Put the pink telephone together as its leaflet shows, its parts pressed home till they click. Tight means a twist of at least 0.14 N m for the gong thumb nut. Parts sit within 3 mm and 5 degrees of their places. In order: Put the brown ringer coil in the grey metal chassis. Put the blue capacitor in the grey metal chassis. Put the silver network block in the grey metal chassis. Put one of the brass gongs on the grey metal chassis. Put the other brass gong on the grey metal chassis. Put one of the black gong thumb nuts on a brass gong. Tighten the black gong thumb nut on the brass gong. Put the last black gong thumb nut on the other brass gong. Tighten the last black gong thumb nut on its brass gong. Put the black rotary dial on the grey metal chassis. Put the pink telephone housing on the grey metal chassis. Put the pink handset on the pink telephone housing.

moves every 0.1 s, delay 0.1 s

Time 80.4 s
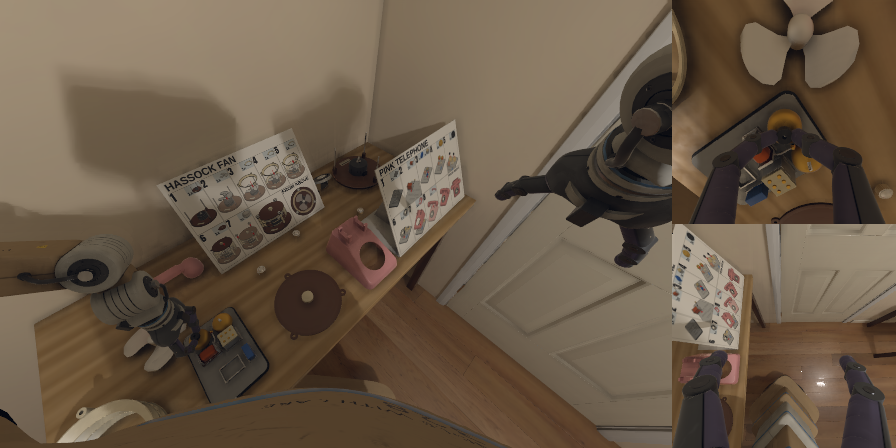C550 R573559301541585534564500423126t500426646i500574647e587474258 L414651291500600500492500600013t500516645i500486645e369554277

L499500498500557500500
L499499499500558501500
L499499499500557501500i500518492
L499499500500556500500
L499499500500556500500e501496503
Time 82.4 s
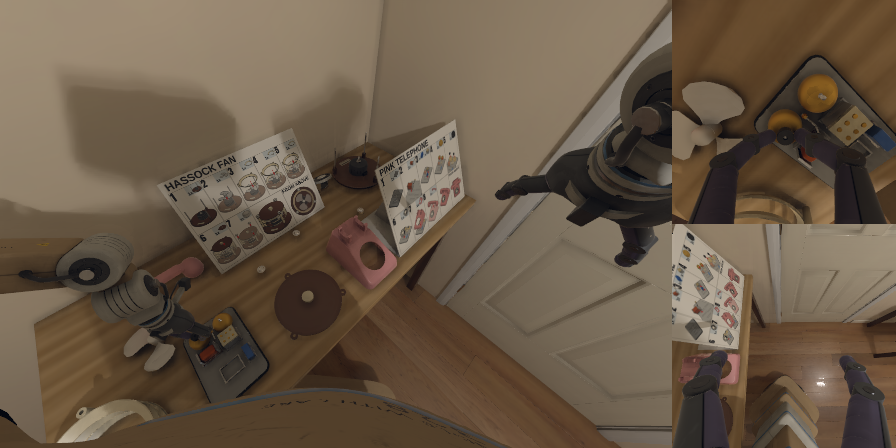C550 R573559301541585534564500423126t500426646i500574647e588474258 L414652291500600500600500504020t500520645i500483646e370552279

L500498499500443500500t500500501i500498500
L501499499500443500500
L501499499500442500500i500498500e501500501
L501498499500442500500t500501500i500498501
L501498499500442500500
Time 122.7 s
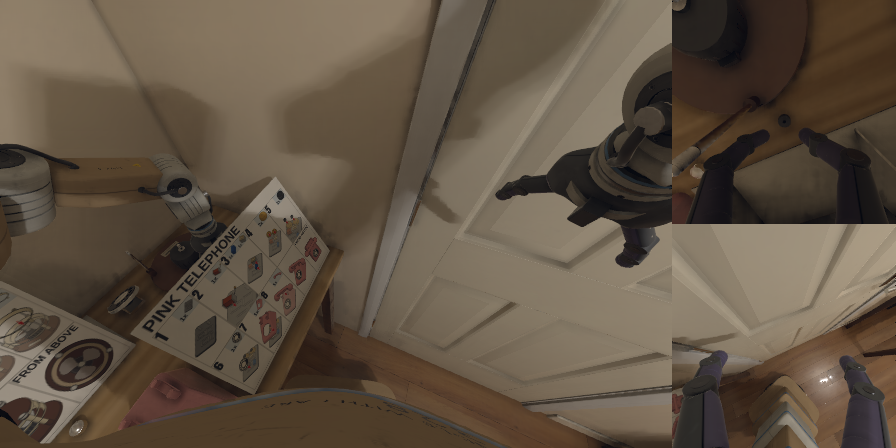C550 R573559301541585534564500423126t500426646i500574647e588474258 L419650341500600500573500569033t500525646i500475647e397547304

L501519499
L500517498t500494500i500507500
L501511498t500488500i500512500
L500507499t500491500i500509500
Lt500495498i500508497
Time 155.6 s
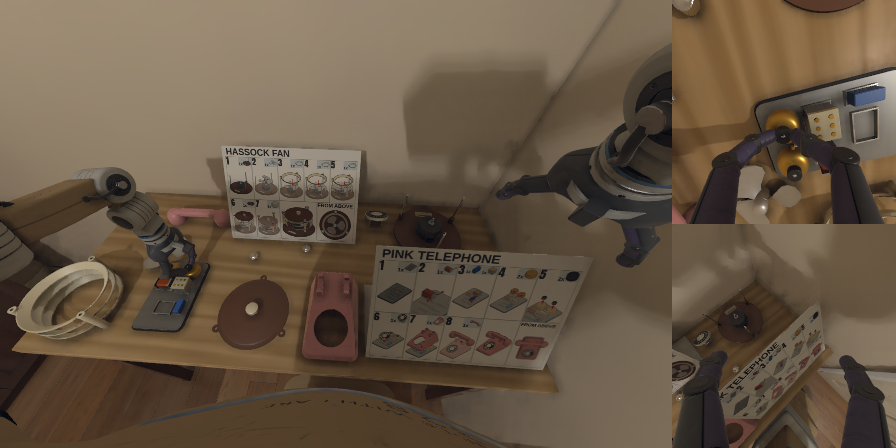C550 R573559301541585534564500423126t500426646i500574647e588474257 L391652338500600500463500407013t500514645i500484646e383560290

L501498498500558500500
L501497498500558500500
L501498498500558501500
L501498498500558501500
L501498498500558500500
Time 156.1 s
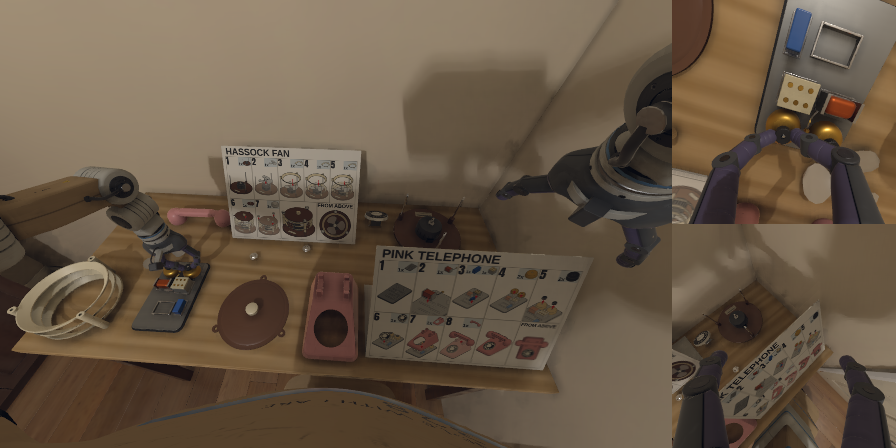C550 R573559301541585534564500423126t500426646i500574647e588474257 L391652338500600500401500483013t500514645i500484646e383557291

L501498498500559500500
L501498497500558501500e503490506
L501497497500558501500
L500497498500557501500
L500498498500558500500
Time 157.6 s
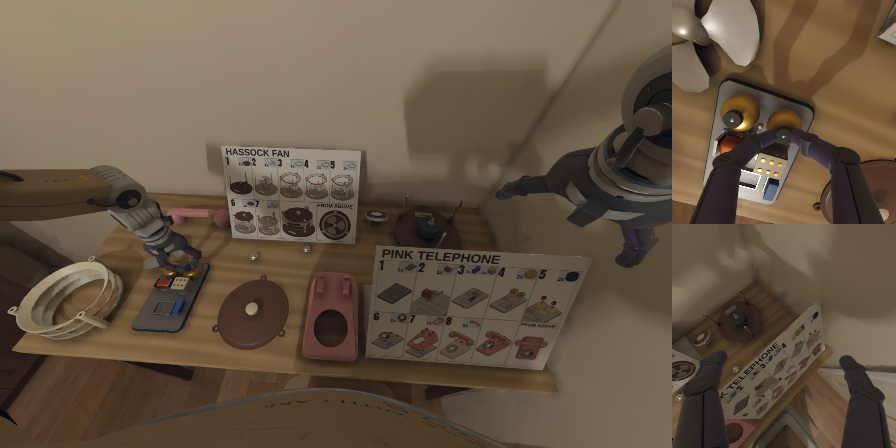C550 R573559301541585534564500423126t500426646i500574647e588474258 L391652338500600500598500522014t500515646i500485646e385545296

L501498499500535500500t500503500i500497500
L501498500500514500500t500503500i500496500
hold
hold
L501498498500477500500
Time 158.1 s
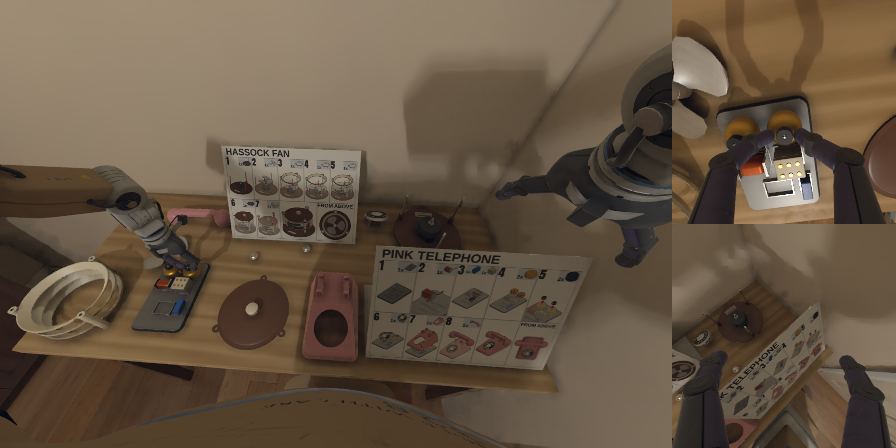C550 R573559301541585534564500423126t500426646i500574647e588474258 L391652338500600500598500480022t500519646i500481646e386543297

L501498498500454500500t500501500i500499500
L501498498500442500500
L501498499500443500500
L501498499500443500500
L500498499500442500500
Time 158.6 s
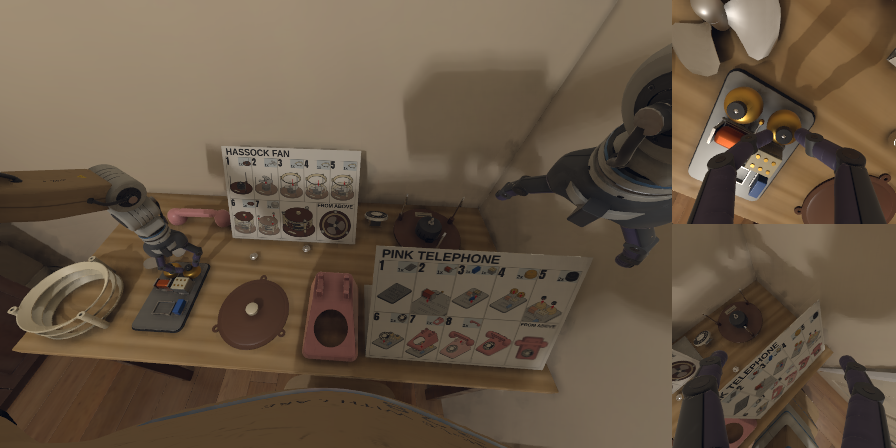C550 R573559301541585534564500423126t500426646i500574647e588474258 L391652338500600500582500558024t500520646i500480646e385546296

L501498498500442500500
L501498498500443500500
L501499499500442500500
L501499499500442500500
L501498498500442500500
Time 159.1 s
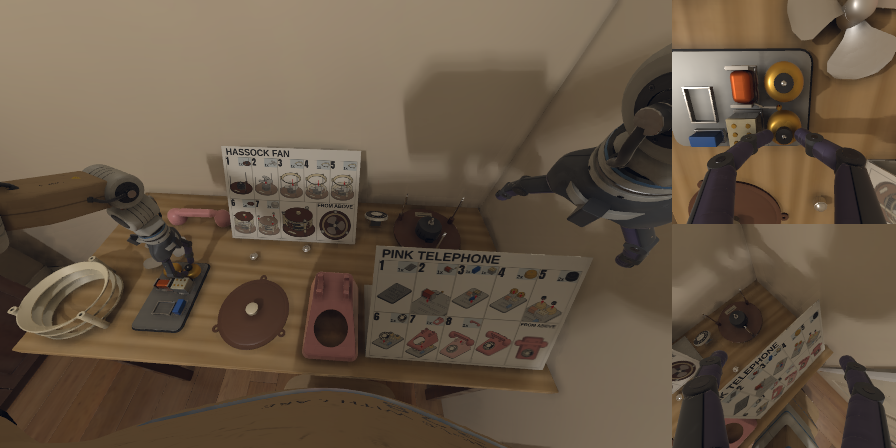C550 R573559301541585534564500423126t500426646i500574647e588474258 L391652338500600500492500600024t500520646i500480646e384551294

L501498498500442500500
L501498498500443500500
L501498499500442500500
L500498499500442500500
L501499498500443500500
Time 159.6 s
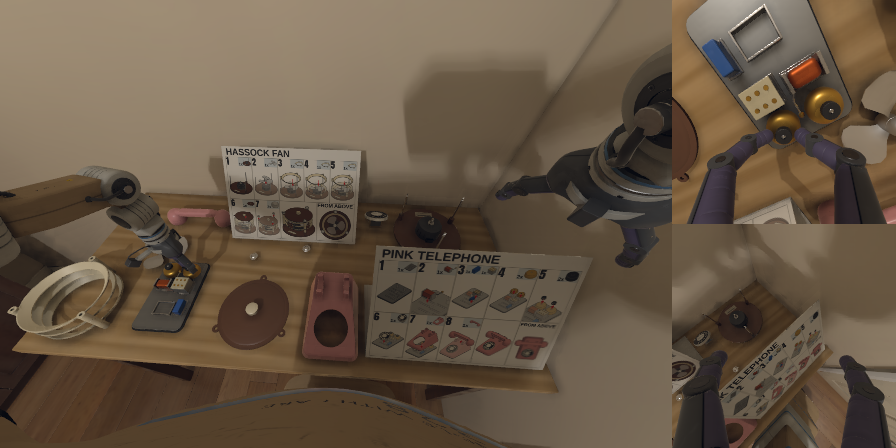C550 R573559301541585534564500423126t500426646i500574647e588474258 L391652338500600500410500545024t500520646i500480646e383555292

L501498499500442500500
L501498499500442500500
L501498499500442500500
L501498498500442500500e502504500
L501498498500442500500
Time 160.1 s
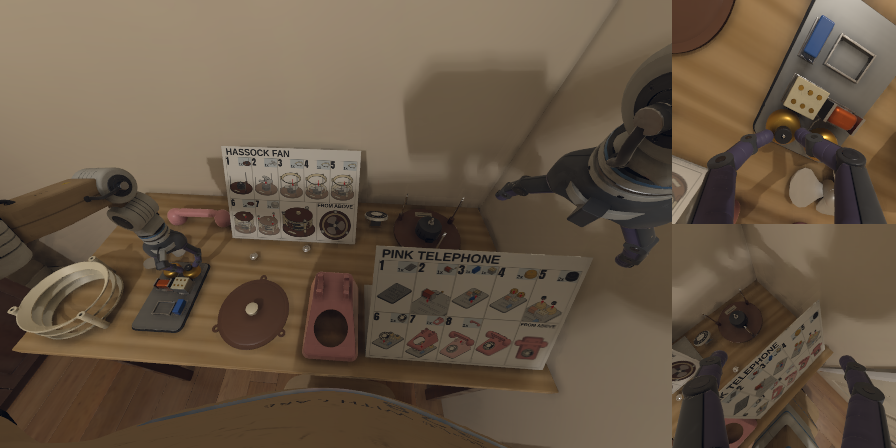C550 R573559301541585534564500423126t500426646i500574647e588474258 L391652338500600500416500446024t500520646i500480646e383559291

L501498498500442500500
L501498498500442500500
L501498499500442500500
L501498499500443500500
L501499498500442500500
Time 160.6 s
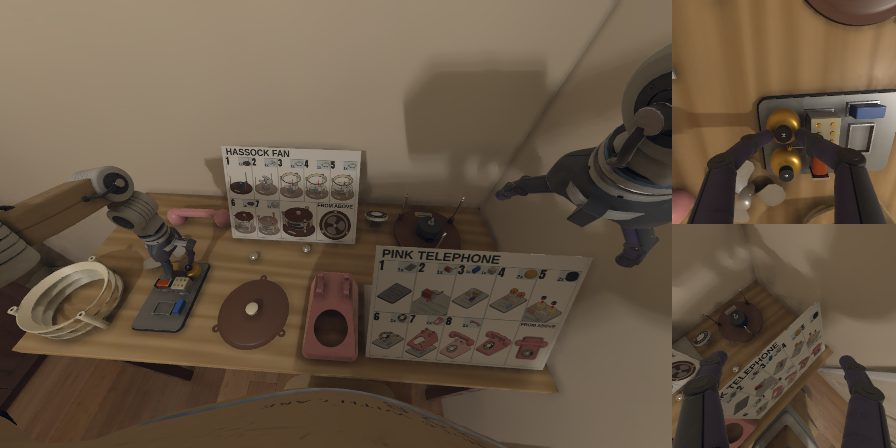C550 R573559301541585534564500423126t500426646i500574647e588474258 L391652338500600500503500400024t500520646i500480646e384562290

L501498499501443500500
L501498498500446500500
L501498498500465500500
L501498499500486500500
hold
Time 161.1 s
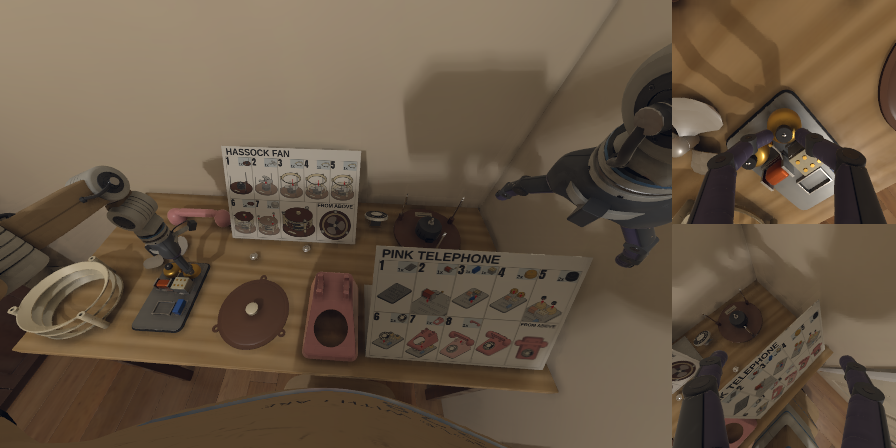C550 R573559301541585534564500423126t500426646i500574647e588474258 L391652338500600500575500434024t500520646i500480646e384565289

Lt500495500i500505500
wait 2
Lt500501500i500505500
Lt500493497i500510496
Lt500478490i500530484
Lt500465479i500545467
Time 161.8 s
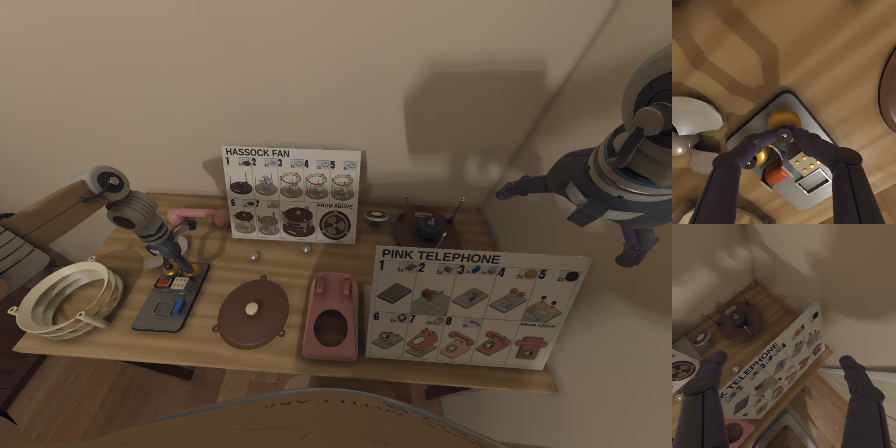C550 R573559301541585534564500423126t500426646i500574647e588474258 L390651338500600500575500434016t500517646i500485647e385565289

Lt500463476i500547462
Li500548462
hold
Lt500465477
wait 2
L501498499500522500500
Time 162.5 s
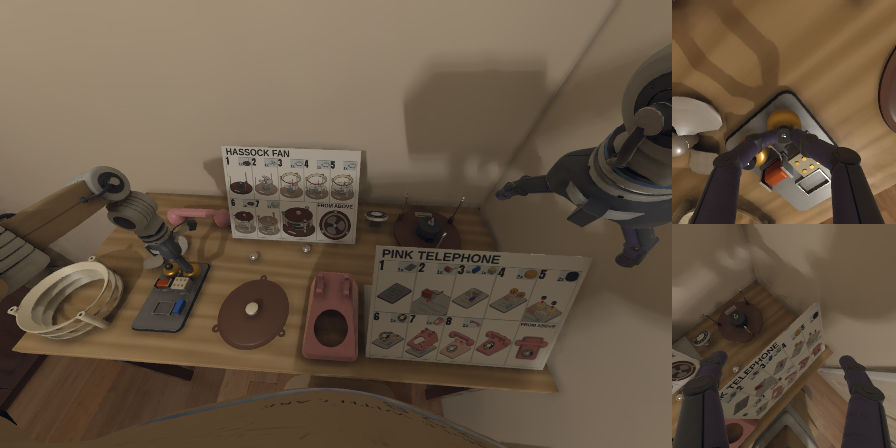C550 R573559301541585534564500423126t500426646i500574647e588474258 L391652338500600500575500434012t500514645i500486645e385565289

L501499499500545500500
L501499499501557500500e499492504
L501499499501558500500
L501499499500557500500
L502499499500558501500
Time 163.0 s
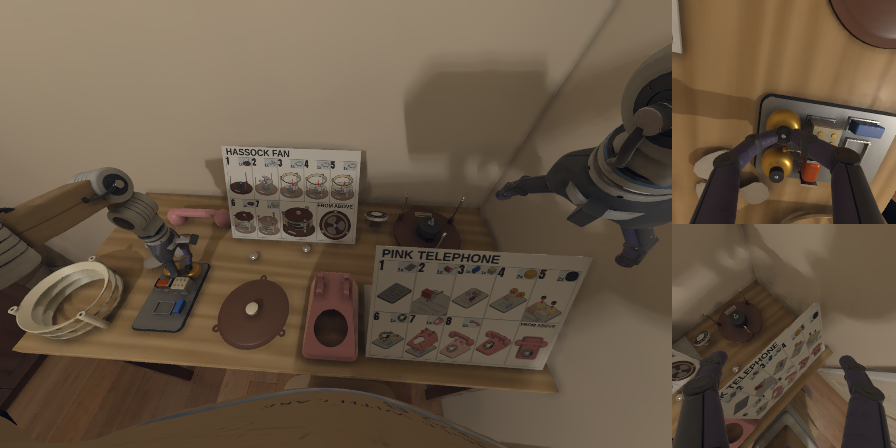C550 R573559301541585534564500423126t500426646i500574647e588474258 L391652339500600500503500400012t500514645i500486645e384562290

L502499498500557500500
L502499498500559500500
L502499498500557500500
L502499498500555500500
L502499498500548501500
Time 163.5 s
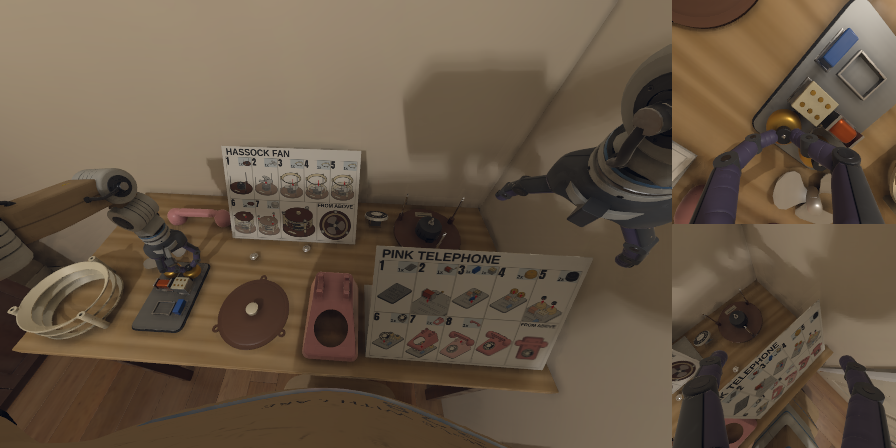C550 R573559301541585534564500423126t500426646i500574647e588474258 L391652339500600500416501446012t500514645i500486645e383560291

L501499497500538501500
L501499497500533500500
L501499497499532500500
L501499497500532500500
L501499497500532501500e502494504
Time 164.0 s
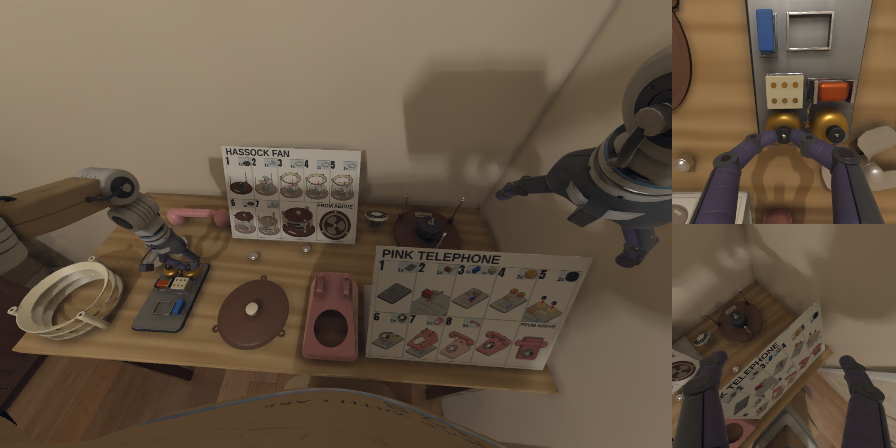C550 R573559301541585534564500423126t500426646i500574647e588474257 L391652338500600500400500509012t500514645i500486645e383557291

L501499497500533501500
L501499497500532501500
L501499497500532500500
L500499497500532500500
L500499497500533500500
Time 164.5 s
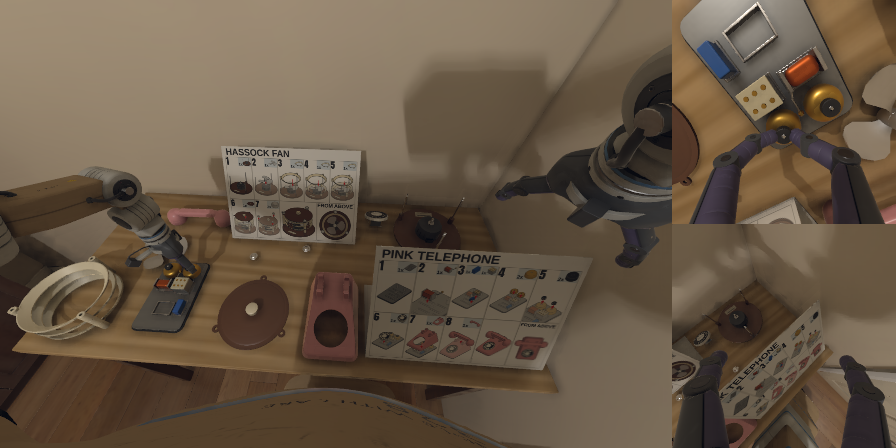C550 R573559301541585534564500423126t500426646i500574647e588474257 L391652338501600500421500562012t500514645i500486645e383555292

L500499497500532501500
L500499497500532501500
L500499497500532501500
L500499497500532501500
L500499497500532501500
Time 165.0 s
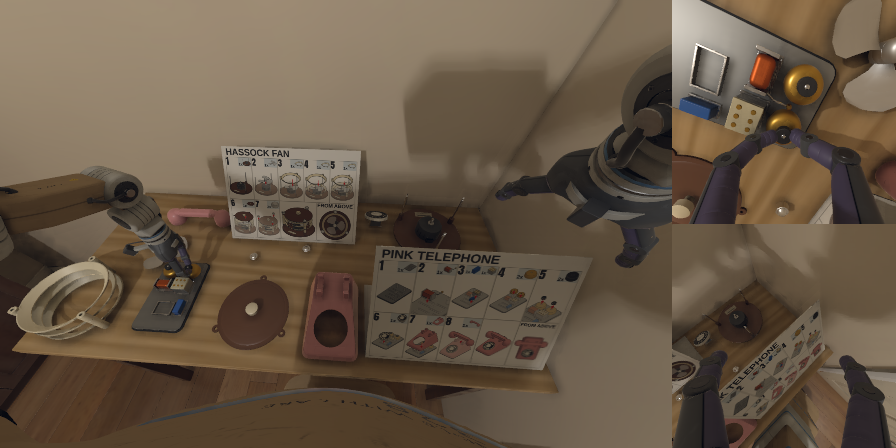C550 R573559301541585534564500423126t500426646i500574647e588474257 L391652338500600500468500595012t500514645i500486645e383553293

L501498499500497500500
hold
hold
hold
hold
L500499498500511500500
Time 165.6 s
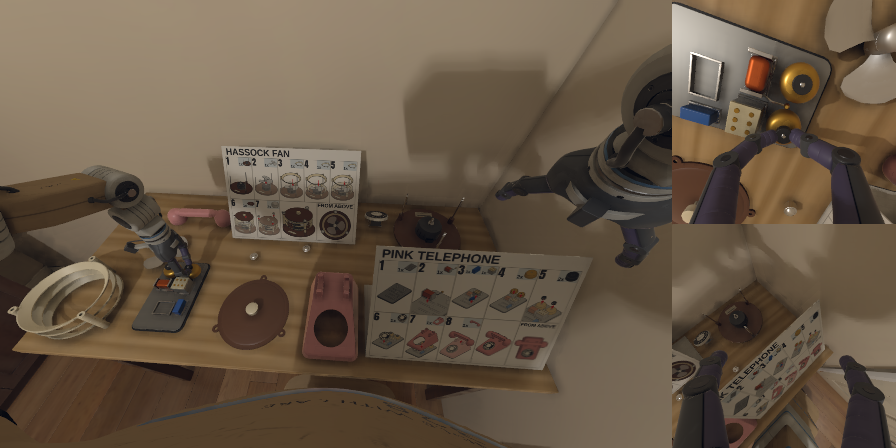C550 R573559301541585534564500423126t500426646i500574647e588474258 L391652339500600500471500596012t500514645i500486645e383553293

L500499498500521500500
L500499498501526500500
L501499499501525501500
L500499499500517501500
L500499499500507500500
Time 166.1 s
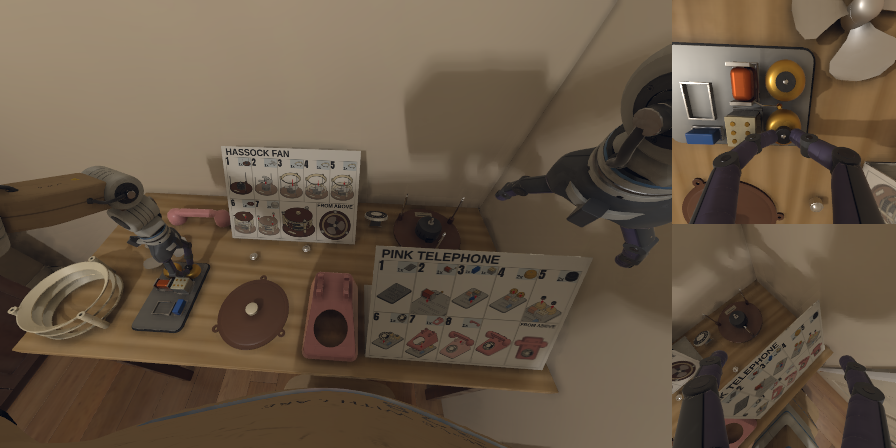C550 R573559301541585534564500423126t500426646i500574647e588474258 L391652338500600500503500600012t500514645i500486645e383552294

hold
hold
L501498499500497500500t500473485i500540474
L501497499500495500500t500490496i500516494
L500497499501496500500t500501500i500499500
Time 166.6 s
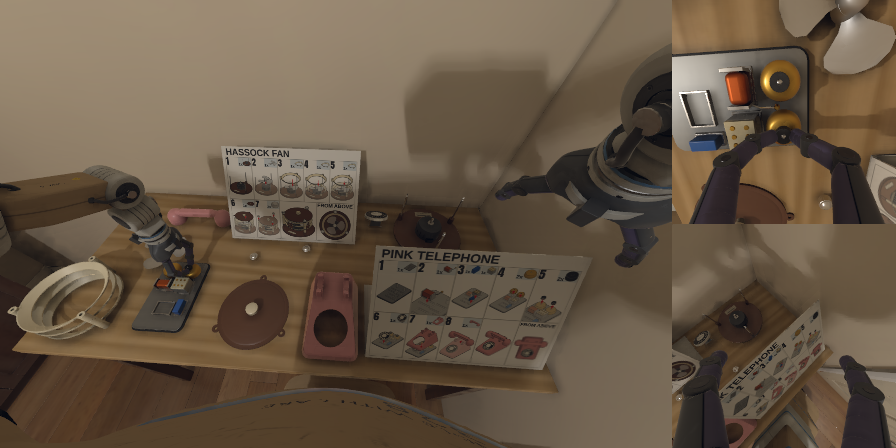C550 R573559301541585534564500423126t500426646i500574647e588474258 L391652339501600500507500600012t500514645i500486645e384552294

Lt500503500i500497500
Lt500504500i500497500
hold
L501496498t500501500
L502488498i500499500
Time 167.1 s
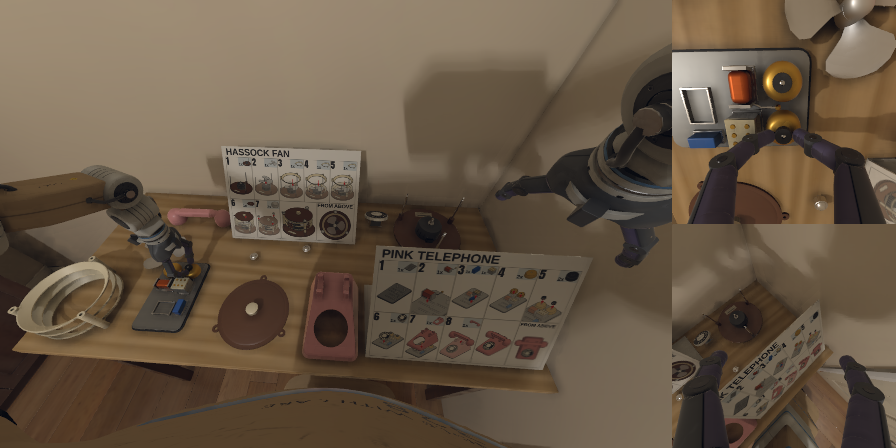C550 R573559301541585534564500423126t500426646i500574647e588474258 L391652339501600500504500600020t500519645i500482646e383551293

L504479495t500501500i500498500
L512480482t500502501
L519486469
L523492462t500502501i500499500
L524495461499500500500
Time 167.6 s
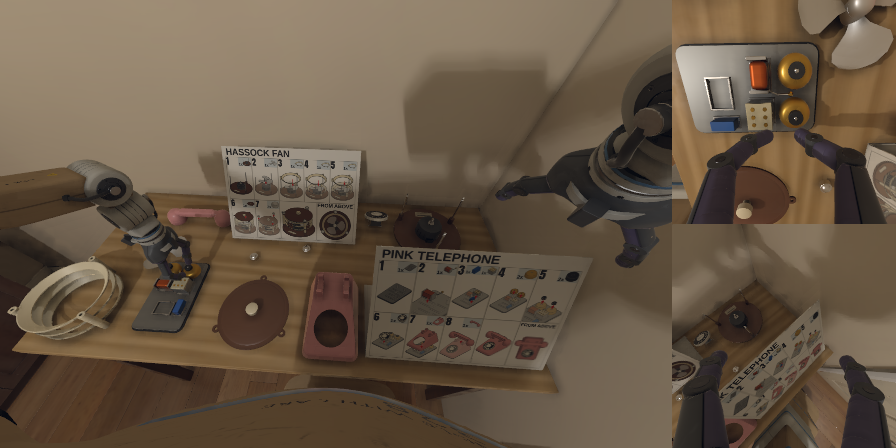C550 R573559301541585534564500423126t500426646i500574647e588474258 L395645332500600501504499600024t500520646i500480646e377548289

L521498466
L517499472
L510498483
hold
hold
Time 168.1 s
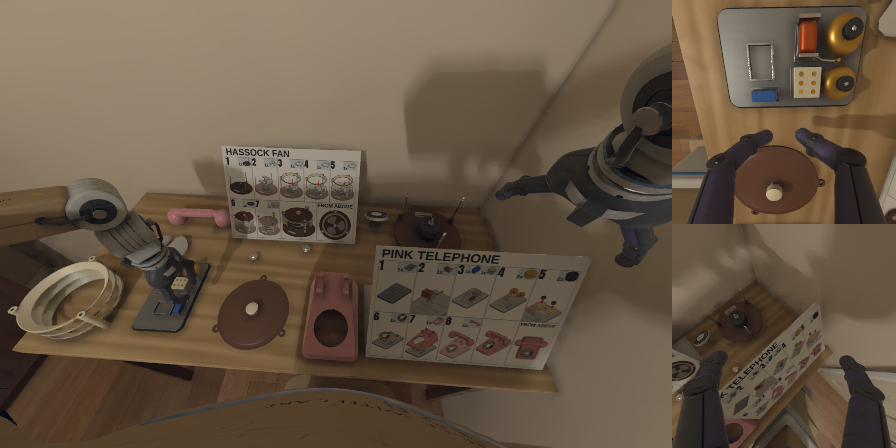C550 R573559301541585534564500423126t500426646i500574647e588474258 L404644317500600501504499600025t500521646i500479646e372548283

hold
hold
L501499499
hold
L501499499
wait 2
B500500498
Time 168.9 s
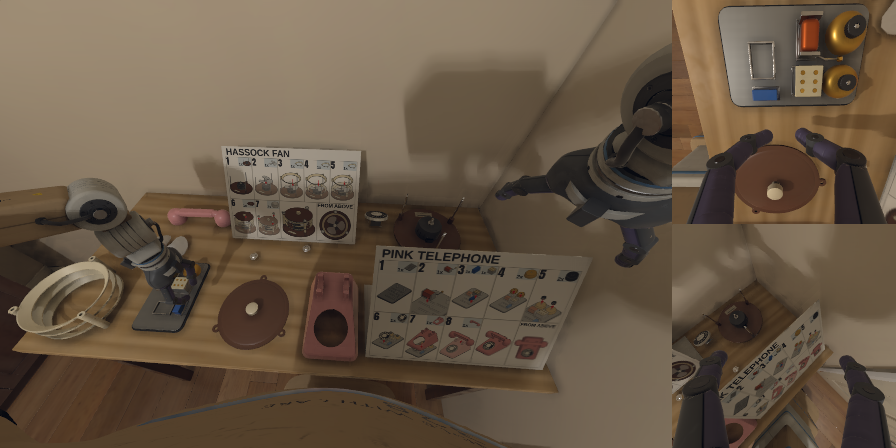C550 R573559301541585534564500423126t500426646i500574647e588474258 L404644317500600500504500600025t500521646i500479646e372548283

B500500491
B500500482
B500500472
B500499462
B500499453
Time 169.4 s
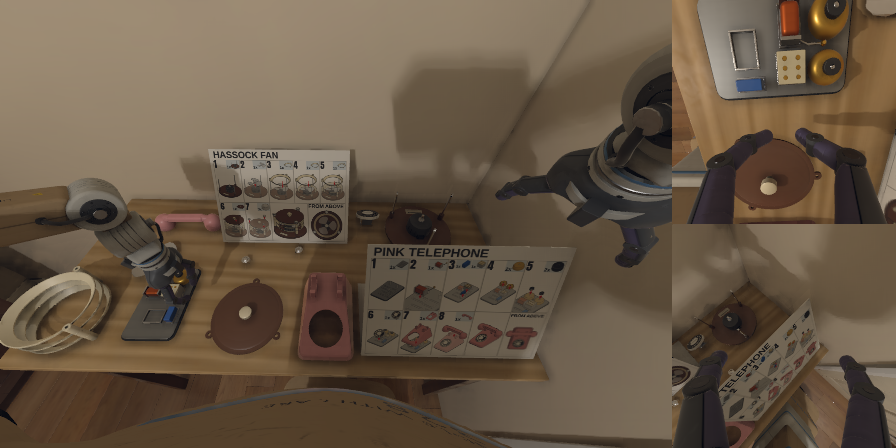C550 R573559301541585534564500423126t500426646i500574647e588474259 L404644317500600500504500600025t500521646i500479646e372548282

B500500444
B500500438
B500499431
B500499425
L502498499 B500499420
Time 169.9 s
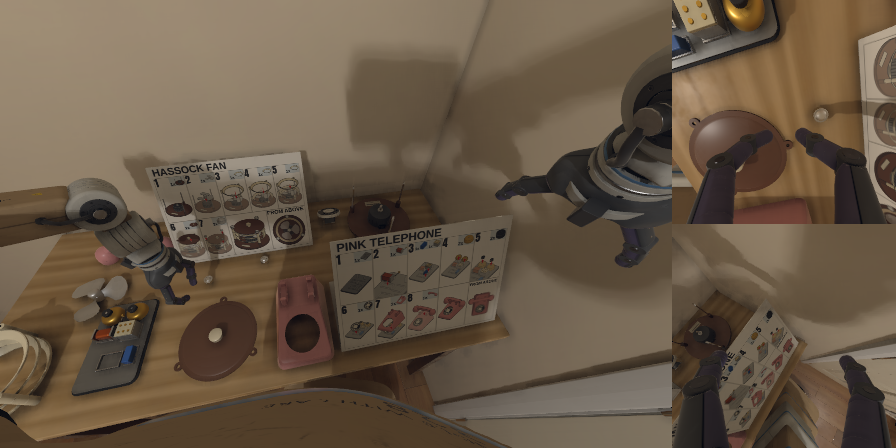C550 R573559301541585534564500423126t500426646i500574647e587474260 L404644317501600500504500600025t500521646i500479646e371548280

B500499418
B500499415
B499499415
B499499415
B500499416
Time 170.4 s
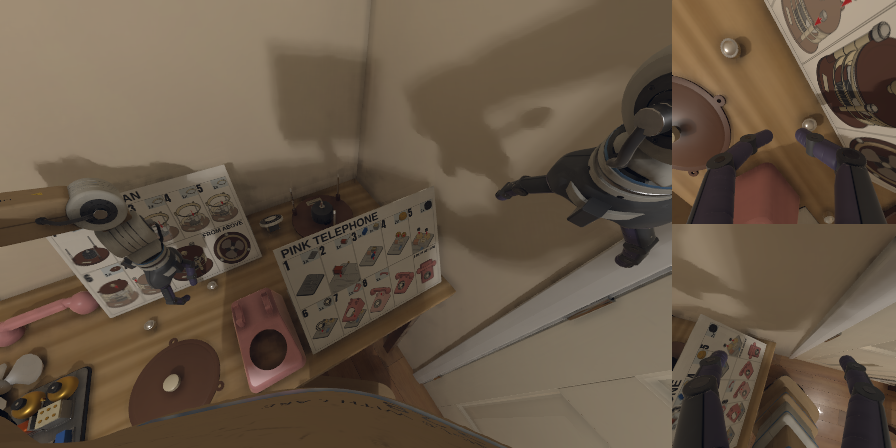C550 R573559301541585534564500423126t500426646i500574647e587474261 L404644317500600500504500600025t500521646i500479646e371548279

B500500420
B500500422
B500499430
B500499436
B500499443
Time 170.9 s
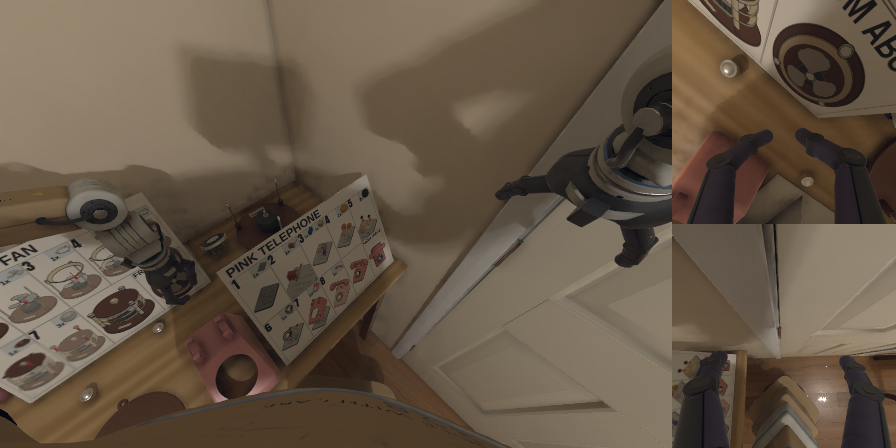C550 R573559301541585534564500423126t500426646i500574647e587474260 L404644317500600500504500600025t500521646i500479646e371548280

B500500450
B500500458
B500500468
B500499479
B500500489
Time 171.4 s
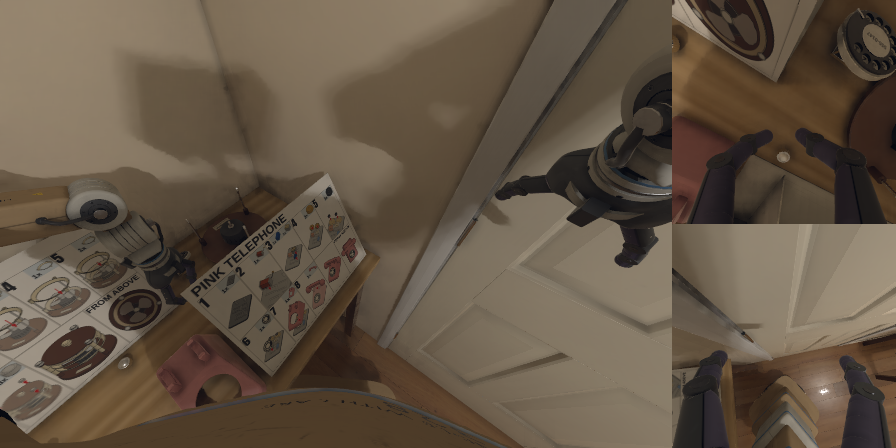C550 R573559301541585534564500423126t500426646i500574647e587474259 L404644317500600500504500600025t500521646i500479646e372548282

hold
hold
hold
hold
hold
L500488500500502500500t500507500i500492500
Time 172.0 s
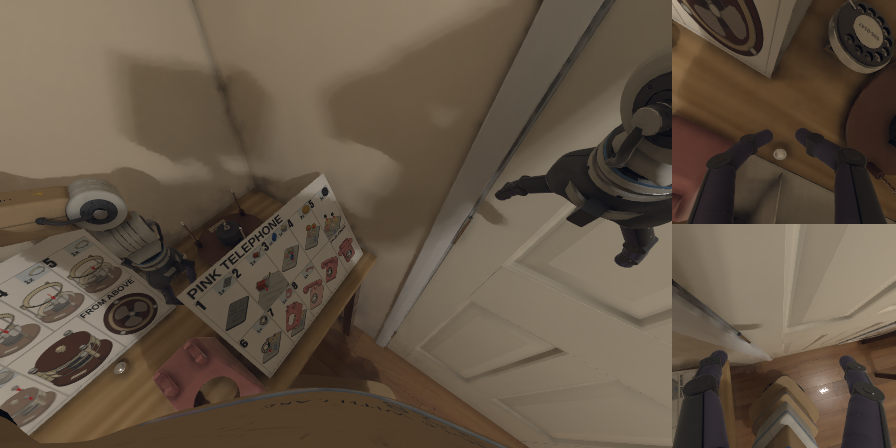C550 R573559301541585534564500423126t500426646i500574647e588474258 L404644317500600500504500600025t500521646i500479646e372548283

L497478502500505500500t500519500i500481500
L491470509500508500500t500530500i500470500
L485467516500512500500t500529500i500470500
L477468526500517500500e503482507
L470472533500521501500e508478512
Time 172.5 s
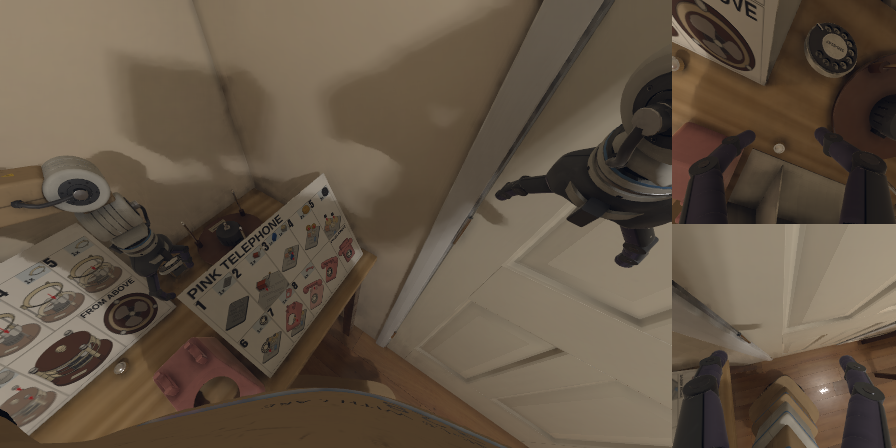C550 R573559301541585534564500423126t500426646i500574647e588474258 L400634321501600500515500599079t500549647i500454647e371543282

L466479537500521501500e513480518
L467488535500519501500e517489521
L472501530501517501500e518499521
L480513522501514501500
L488521512501510501500
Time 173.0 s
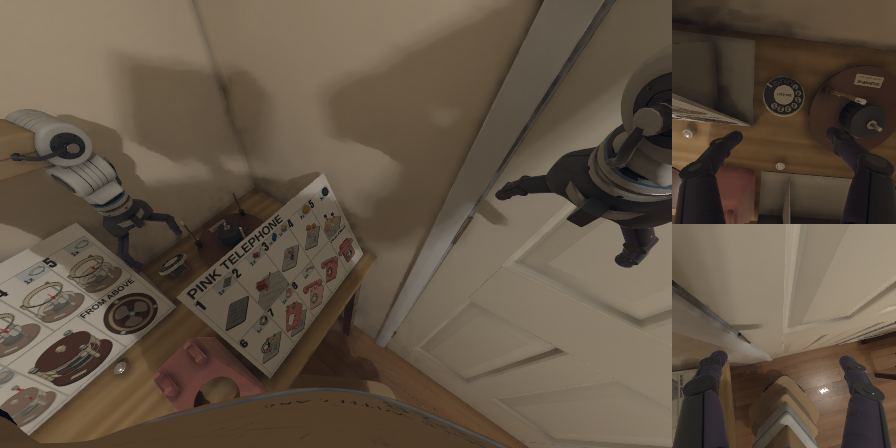C550 R573559301541585534564500423126t500426646i500574647e588474258 L384626339501600500548500588097t500557646i500443647e377536290

L495521505501506501500
L499518500501503501500
L500513499501502501500
L501507499
hold
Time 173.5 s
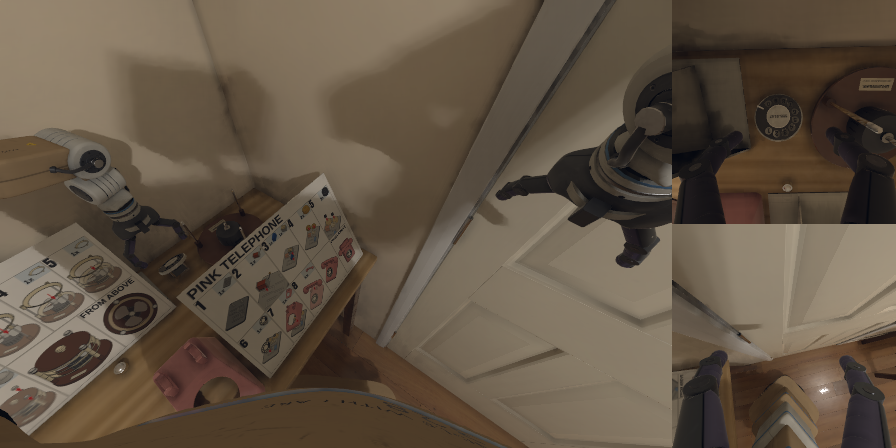C550 R573559301541585534564500423126t500426646i500574647e588474257 L380636342500600500557500582097t500557646i500443647e382541294

hold
L501498498
L501500498
L501506498
L500513498
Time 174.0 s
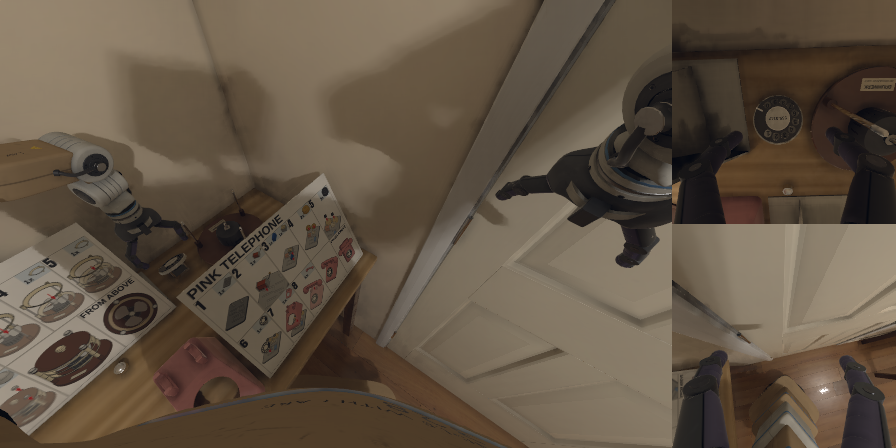C550 R573559301541585534564500423126t500426646i500574647e588474258 L380638343500600500557500582097t500557646i500443647e382542294

L500518497
L499521496t500499500i500501500
L498519495
L498516495t500492500i500506500
L499511496t500488500i500512500
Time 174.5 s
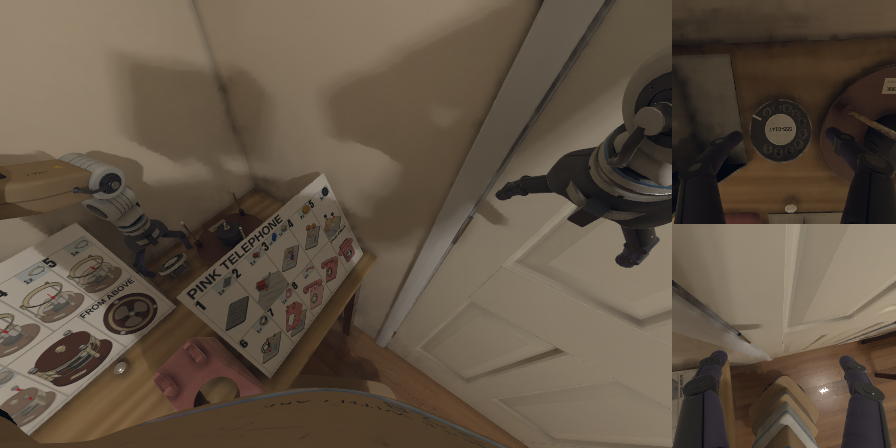C550 R573559301541585534564500423126t500426646i500574647e588474257 L380648341500600500557500582096t500556646i500444647e384547295

L500507496i500512500
L500502498i500512500
Lt500507500i500501500
Lt500491500i500523498
Lt500472496i500545488
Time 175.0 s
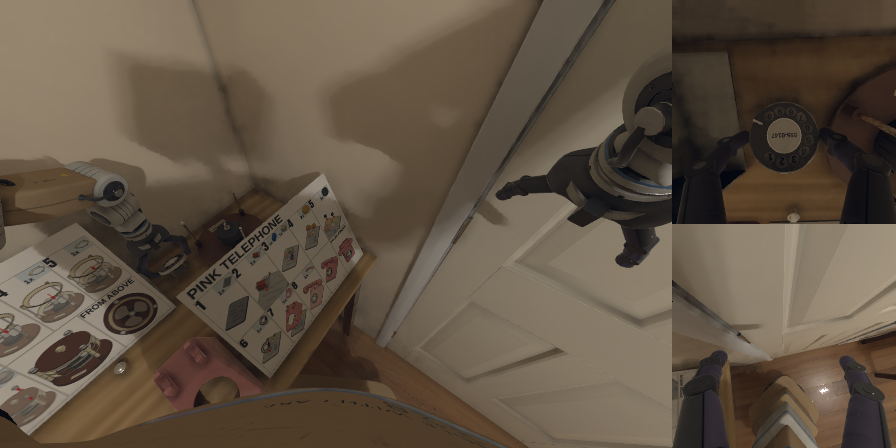C550 R573559301541585534564500423126t500426646i500574647e588474258 L379651341500600500557500582079t500549646i500454646e384550295

L502497499t500458490i500559476
L503488501i500556477
L505476503t500454486i500560472
L505462502
L507453497t500455487
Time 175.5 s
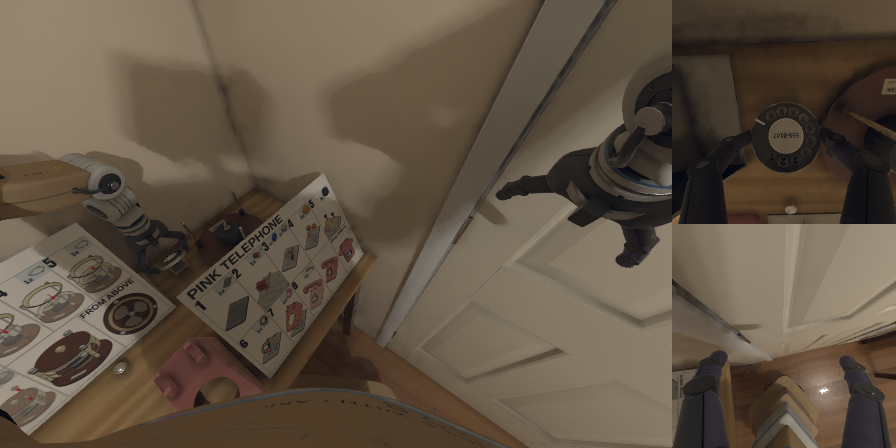C550 R573559301541585534564500423126t500426646i500574647e588474257 L380645342500600500557500582072t500547646i500458646e384547295

L514457482
L523469468
L525486461
L523501461
L521508465
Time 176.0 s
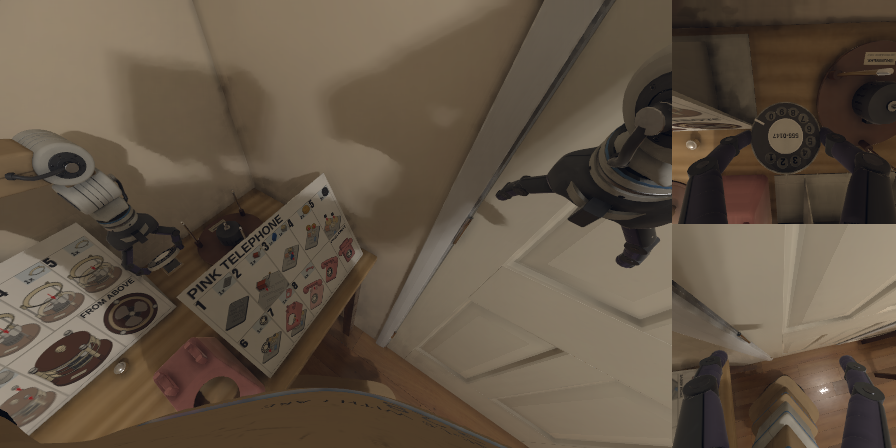C550 R573559301541585534564500423126t500426646i500574647e588474258 L389631330499600501557499582072t500547646i500458646e373538285

L518507472
L512503483
hold
hold
hold
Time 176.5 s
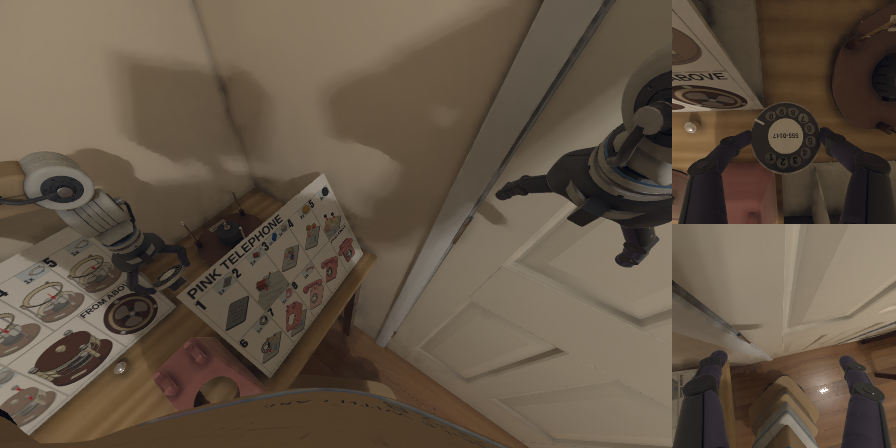C550 R573559301541585534564500423126t500426646i500574647e588474258 L394634321500600501557500582072t500547646i500458646e369539280

B499499502
B497498510
L501498498 B494496521
B491493533
B488491545
